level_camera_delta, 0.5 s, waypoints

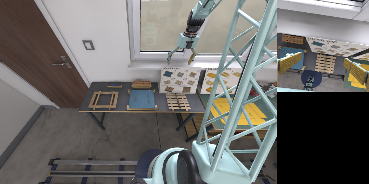R 369 490 743, 0 100 0, 100 0 0, 176. Base. Head 0 50. Camera 848, 0 77 64, 100 0 0

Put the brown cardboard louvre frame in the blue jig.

R500500499500500499501 B500629501
